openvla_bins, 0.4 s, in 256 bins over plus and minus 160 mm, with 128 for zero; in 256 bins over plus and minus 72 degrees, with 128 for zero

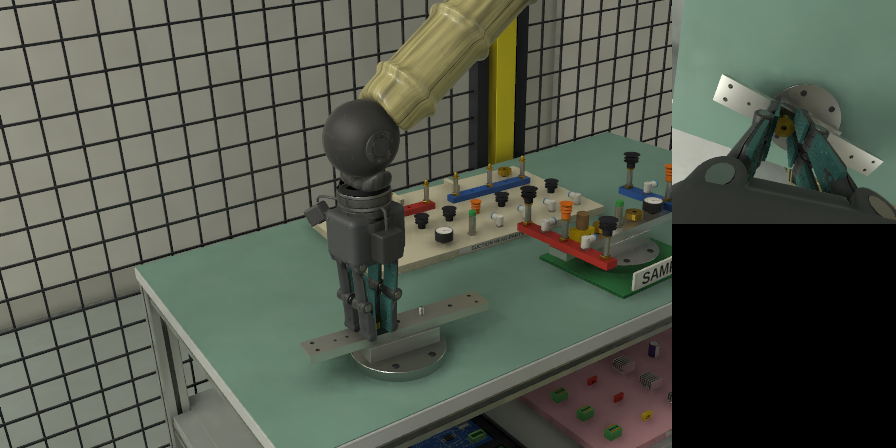R 43 114 973, 6 91 41, 80 -29 53, 20. Base. Camera 570, -7 -91 -41

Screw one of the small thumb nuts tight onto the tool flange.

128 128 128 133 198 160 0 128 128 128
